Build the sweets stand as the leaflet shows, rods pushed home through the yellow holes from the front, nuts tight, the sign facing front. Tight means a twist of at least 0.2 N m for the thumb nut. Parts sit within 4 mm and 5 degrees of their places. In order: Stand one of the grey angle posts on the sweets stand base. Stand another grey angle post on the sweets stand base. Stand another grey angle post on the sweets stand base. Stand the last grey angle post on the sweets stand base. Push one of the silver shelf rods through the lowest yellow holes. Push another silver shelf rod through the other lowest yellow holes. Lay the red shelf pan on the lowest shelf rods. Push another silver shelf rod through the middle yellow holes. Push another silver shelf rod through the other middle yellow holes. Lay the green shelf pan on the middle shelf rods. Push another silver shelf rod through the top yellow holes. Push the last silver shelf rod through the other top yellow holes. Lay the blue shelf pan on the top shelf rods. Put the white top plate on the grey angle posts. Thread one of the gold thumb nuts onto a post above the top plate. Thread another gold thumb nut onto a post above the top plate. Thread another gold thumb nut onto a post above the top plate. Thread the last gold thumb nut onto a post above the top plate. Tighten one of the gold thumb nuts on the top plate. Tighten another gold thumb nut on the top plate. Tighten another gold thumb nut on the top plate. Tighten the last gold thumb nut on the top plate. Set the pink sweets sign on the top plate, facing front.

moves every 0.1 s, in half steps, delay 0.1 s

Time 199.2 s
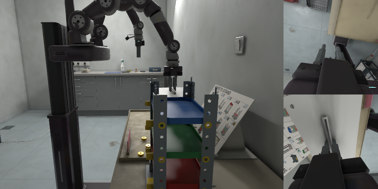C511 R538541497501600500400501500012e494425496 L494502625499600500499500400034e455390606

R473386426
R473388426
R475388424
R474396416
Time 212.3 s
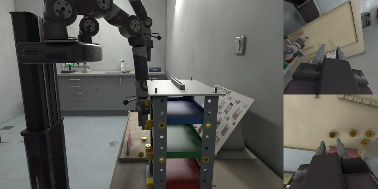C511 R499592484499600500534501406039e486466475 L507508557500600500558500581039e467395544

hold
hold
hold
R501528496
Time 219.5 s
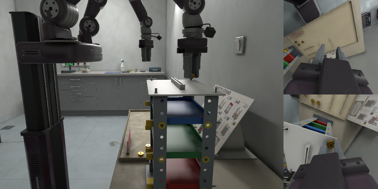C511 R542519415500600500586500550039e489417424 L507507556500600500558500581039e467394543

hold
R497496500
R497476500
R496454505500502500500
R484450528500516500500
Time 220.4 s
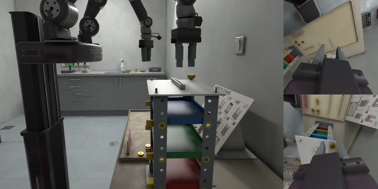C511 R536509429501600500597499523039e481407434 L507507556500600500558500581039e467394543

R442504623502572501500
R442524610503578503500
R444554592504582501500
R453590557503580500500e526536540 Le500500500
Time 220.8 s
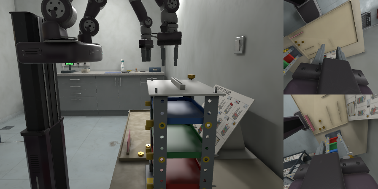C511 R525513453501600499595499469039e477406446 L507508556500600500558500581039e467394543

R461616525502576501500
R468630507503568500500
R470632501503558500500
R467630502503548500500
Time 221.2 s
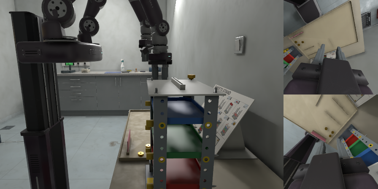C511 R517537459500600499567500426039e487420452 L507508556500600500558500581039e467395543

R466630503501540498500
R466632503501530498500
R467632502501524498500
R469630500501518498500
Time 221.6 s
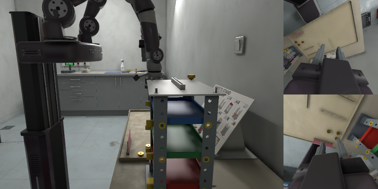C511 R511565460499600500545500411039e493443455 L507507556500600500558500581039e467394543

R470624501501514498500
R473604501501512498500
R479578501501510498500
R487542500
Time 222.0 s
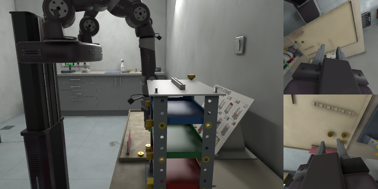C511 R506589460499600500535500407039e494464457 L507508556500600500558500581039e467394543

R493514499
hold
hold
hold
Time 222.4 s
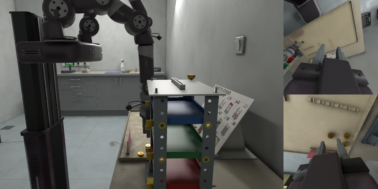C511 R505592461499600500534500406039e494466457 L507508556500600500558500581039e467394543

hold
hold
R501500498
hold
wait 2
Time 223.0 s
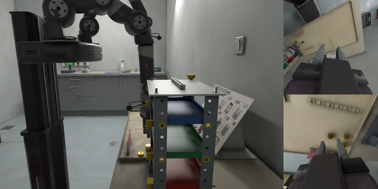C511 R505592461500600500534500406039e494466457 L507508556500600500558500581039e467394543

R498528499
R498554499
R496560499
R498550499
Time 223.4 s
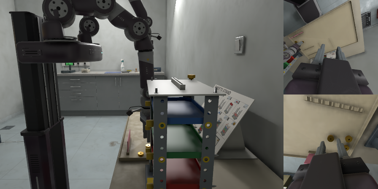C511 R505601461499600500534500406039e493475457 L507508556500600500558500581039e467394543

R498540499
R498532499
R498518499
hold
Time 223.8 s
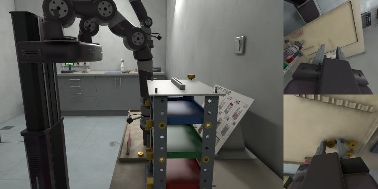C511 R505608461499600500534500406039e492483456 L507508556500600500558500581039e467394543

hold
R498498499500500500461
hold
hold
hold
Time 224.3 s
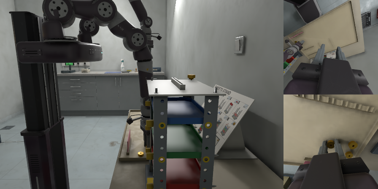C511 R505609461499600500534500406026e492483456 L507508556500600500558500581039e467394543

hold
hold
R497472500
R497442500
R500410500
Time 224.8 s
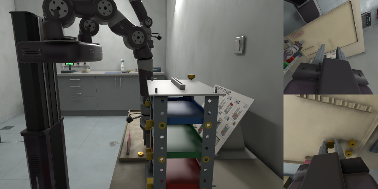C511 R505603461500600500534500406026e493477457 L507508556500600500558500581039e467394543

R497390497499498502500
R497374497499494502500
R495368496499488502500
R497364495499484502500
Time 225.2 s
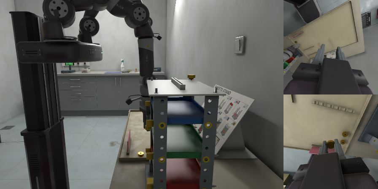C511 R505578461500600500539500408026e493451457 L507508556500600500558500581039e467394543

R495364493499478502500
R495366493499474502500
R492366494500468503500
R492364494500460503500
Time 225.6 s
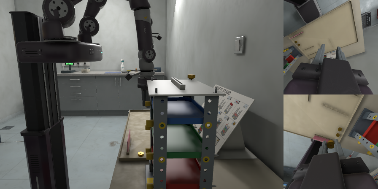C511 R504550460500600500555500417026e486425454 L507508556500600500558500581039e467395543

R492364494499450502500
R494364492499436502500
R493370484499426502500
R495396446499426502500
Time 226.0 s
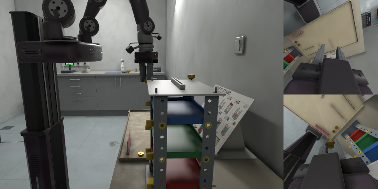C511 R503522458500600500586500448026e472402449 L507508556500600500558500581039e467395543

R497430407499432502500
R497464378499446502500
R498488365497456500500
R496498361497462500500
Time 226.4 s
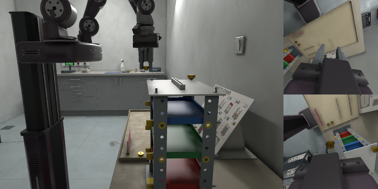C511 R503513435499600501599501487026e466396435 L507508556500600500558500581039e467395543

R496500361496462499500
R495500363496462499500
R495500363496462499500
R495498363497464500500
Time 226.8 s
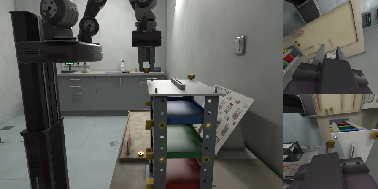C511 R502513407500600501599500515026e466397420 L507507556500600500558500581039e467394543

R495500363497464500500
R496500364496464499500
R496500367496464499500
R495500387497468500500
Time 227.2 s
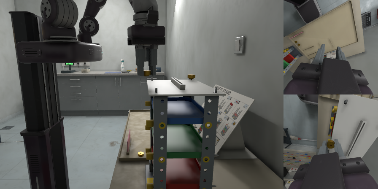C511 R502513379500600501592500540026e466402405 L507507556500600500558500581039e467395543

R495498415497476500500
R497498453
R498496483498496499500
R498496499498498499500
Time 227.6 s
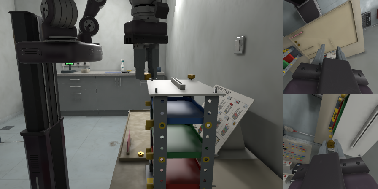C511 R501514368500600500587500550026e466405399 L507507556500600500558500581039e467394543

hold
hold
hold
R513502475
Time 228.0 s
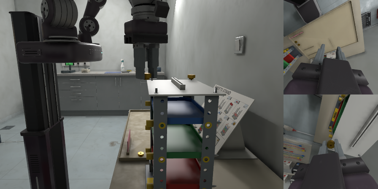C511 R501513368500600500587500550026e466405399 L507507556500600500558500581039e467395543

R527504452
R526508454
R517512467
R507510485
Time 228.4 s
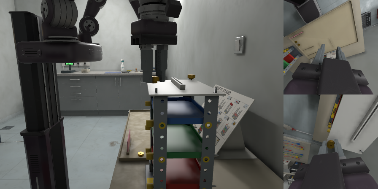C511 R506516359499600501587500550026e469411394 L507507556500600500558500581039e467395543

R500506497
R497504503
R497506503
R499508502
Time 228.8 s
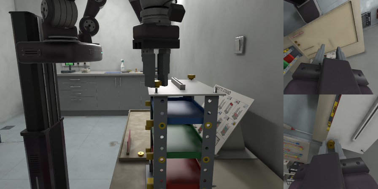C511 R507517359500600500587500550026e470412393 L507507556500600500558500581039e467394543

R499508502
R497504500
R497500500
hold
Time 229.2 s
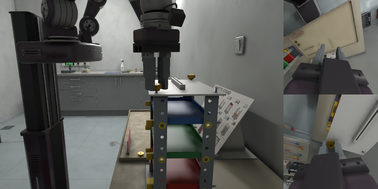C511 R507519358500600500587500550026e470413393 L507507556500600500558500581039e467394543

hold
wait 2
R497496503
hold
hold
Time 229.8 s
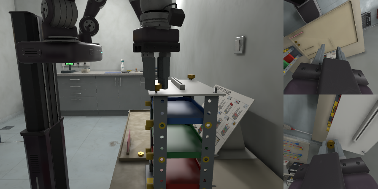C511 R507519359500600500587500550026e470413393 L507507556500600500558500581039e467394543

hold
R497502503
R497508503500500500514
hold
hold
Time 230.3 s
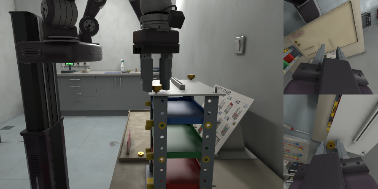C511 R507520359500600500587500550040e470413393 L507507556500600500558500581039e467394543

hold
R497494500
R497472500
R498452509500502500500
R497450541500514500500
